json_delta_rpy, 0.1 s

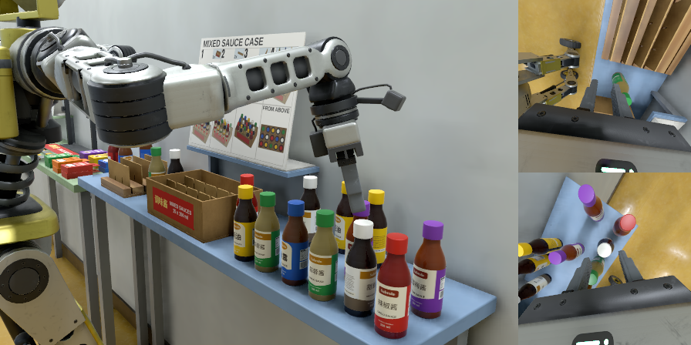R 336 -578 187, 18 -19 -97, -71 -70 0, 50. L 325 235 189, 0 0 -100, 100 0 0, 26. Base. Camera -213 -1031 390, 61 76 -23, 78 -62 0

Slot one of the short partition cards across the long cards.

{"left": {"position": {"x": 1.9, "y": 22.2, "z": -3.9}}}
